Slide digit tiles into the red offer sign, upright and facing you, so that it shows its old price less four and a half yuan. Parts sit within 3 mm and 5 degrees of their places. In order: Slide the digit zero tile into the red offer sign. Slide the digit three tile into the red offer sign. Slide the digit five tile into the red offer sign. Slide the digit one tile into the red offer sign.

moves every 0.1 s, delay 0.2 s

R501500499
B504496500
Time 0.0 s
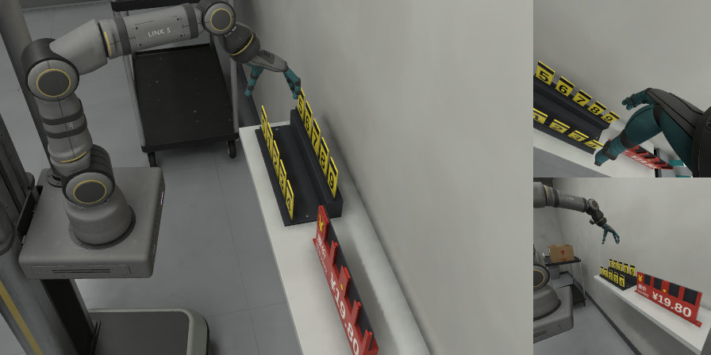C545 R502685496500600500600500501081t513490603i518589604m503590605e404647463

B513488500
R502500498 B525477500
B533470500
B534469500
B527475500
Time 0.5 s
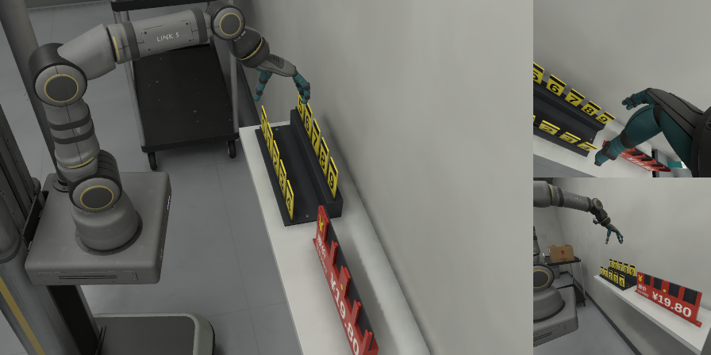C545 R509685490500600500600500501081t513490603i518589604m503590605e409647458

B515485500
hold
hold
hold
hold
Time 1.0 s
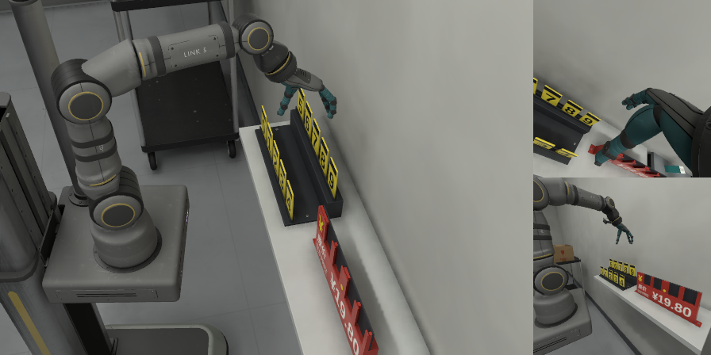C545 R518685481500600500600500501081t513490603i518589604m503590605e420647448

hold
hold
R500501501
R498505509500499500500t500506501i500494501m500494500
R494511519500498500500t500511501i500489501m500488500
R489521535500496500500t500511501i500487501m500488500
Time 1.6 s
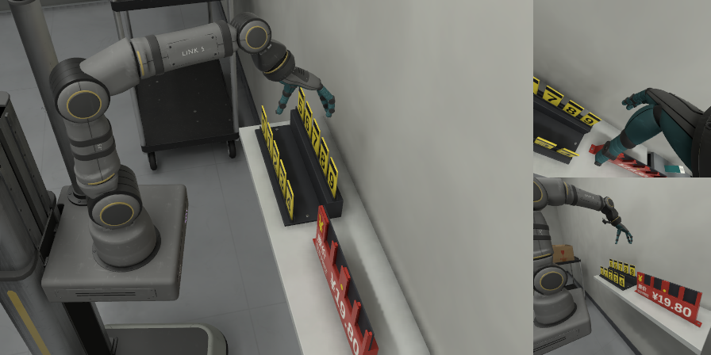C545 R518685481500600500600500501081t513490603i518589604m503590605e420647448

R485529549500496500500t500512500i500489500m500488500
R482535559500495500500t500511500i500489500m500488500
R481537564500494500500t500512500i500490500m500488500
R480538566501494500500t500512500i500489500m500488500
R480538566501493501500t500511500i500488500m500488500
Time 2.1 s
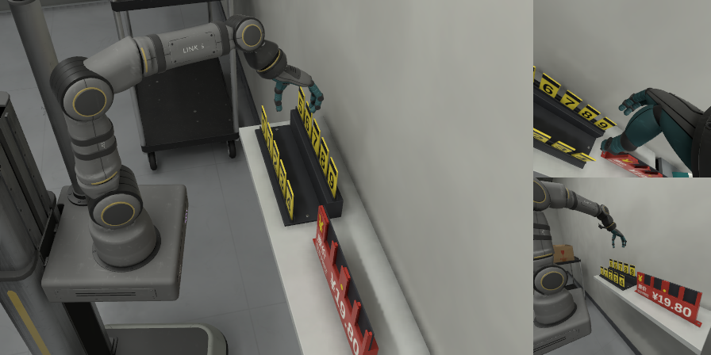C545 R514693494500600499600500505054t513506605i518572606m503572605e421647449

R480538567501493501500t500509500i500494500m500495500
R479539566500493500500t500503500i500495500m500496500
R479540566500494500500m500499500
R480542564501494500500t501506498i500494498m500496499
R482547559501495500500t500502500i500499500m500499500
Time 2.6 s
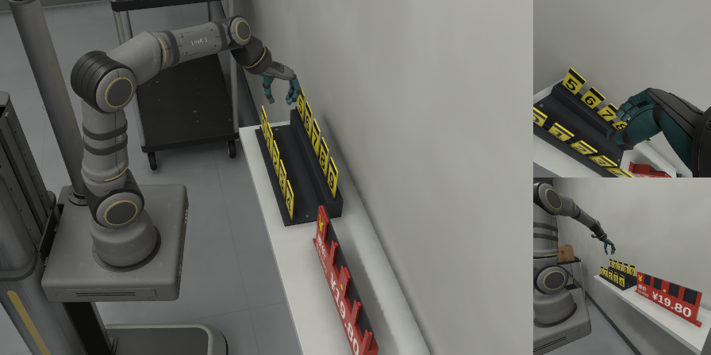C545 R507708520500600499599500513026t513520605i518558606m503559605e430648455

R484554551501495500500i500501500
R488558539
R491558525
R495549513
R498538505
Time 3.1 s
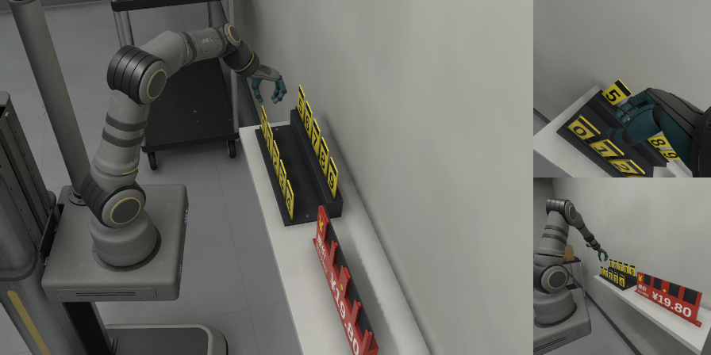C545 R500726542500600499598500520022t513522605i518556605m503557605e442653468

R499524501
hold
hold
hold
hold
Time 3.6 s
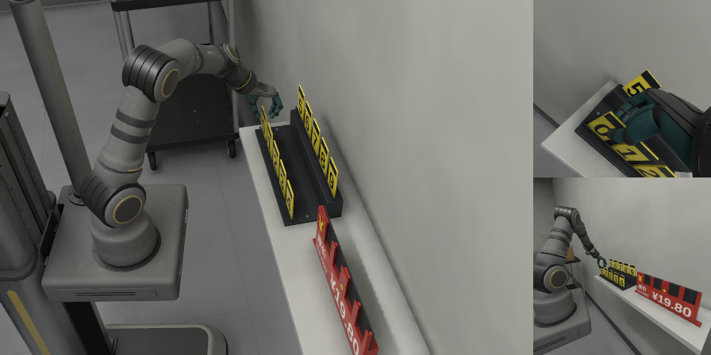C545 R498741546500600500598500520023t513522605i518556605m503557605e445657474

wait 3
R501499498
hold
hold
R501499498t501510500i500492500m500490499
hold
Ri500492500m500490499
Ri500492499m500494499
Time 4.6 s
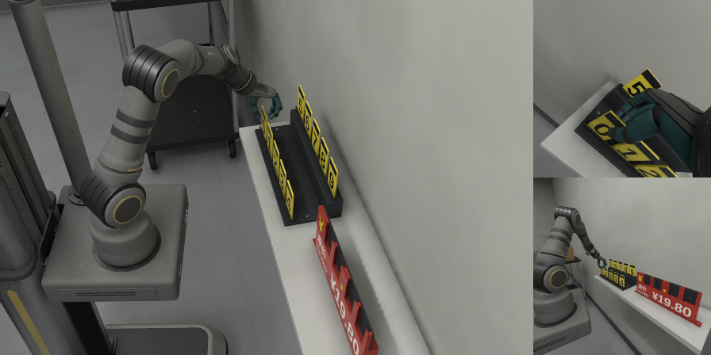C545 R499741545500600500598500521010t514528605i518551606m503550605e445657474

hold
Rm500497499
Rt499503499i500498499m500496499
Rt499505498i499497498m500496498
Rt499506498i499498498
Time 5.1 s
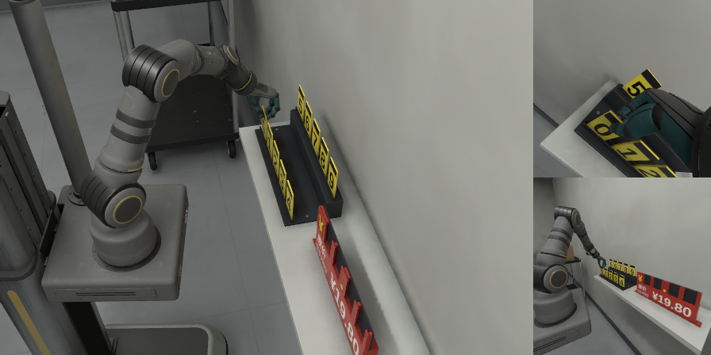C545 R499741545500600500598500521002t514530605i518544605m503544604e445657473

Rt499507497i499497497m501497497
Rt499508497i500497498
hold
hold
R500489499
R501478499
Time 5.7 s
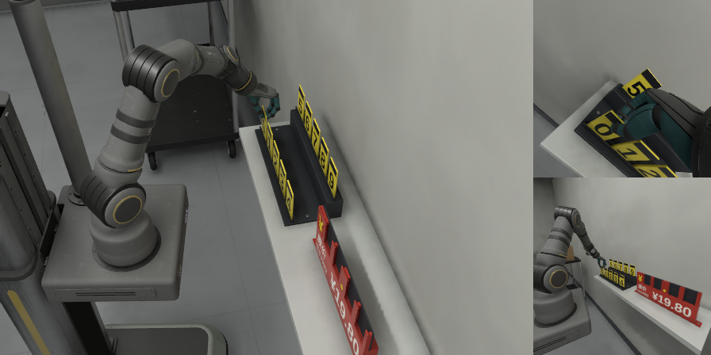C545 R499741545500600500598500521000t513531604i517544603m504544603e445657474

R501460499
R501446499
R500436498
R501434496
R504442486
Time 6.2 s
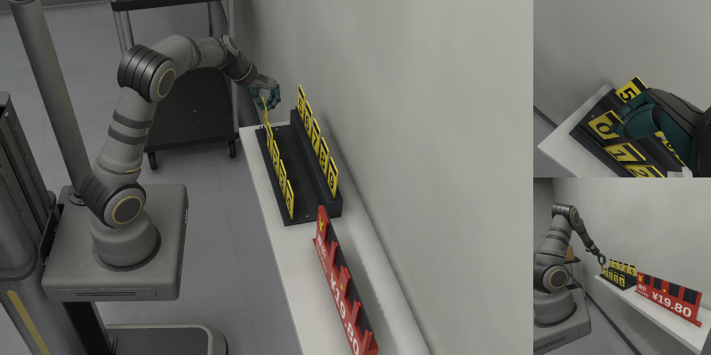C545 R499731545500600500598500520000t513531604i517544603m504544603e443655471

R507452475
R512466457
R516477441500499501500
R520487430
R522492424
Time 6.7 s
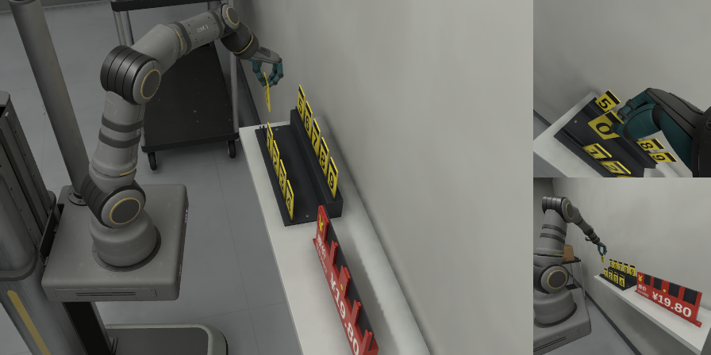C545 R500711540500600500598500521000t513531604i517544603m504544603e438651463

R522495423
R522496422499500501500
R522497421
R523496421499499501500
R523496421
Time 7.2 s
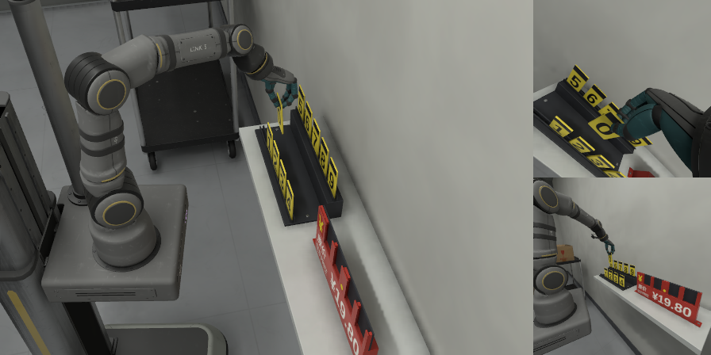C545 R509707509499600500598501522000t513531604i517544603m504544603e424647451

R523496422500499501500
R522497421500499501500
R522497421
R522497421
R522496422499499501500
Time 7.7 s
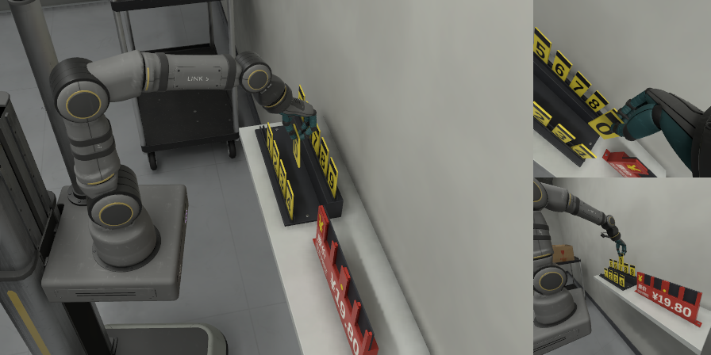C545 R517706482498600500597502522000t513531604i517544603m504544603e420647448

R523496422
R523497422499499501500
R523497421
R522497421
R522497421499499500500
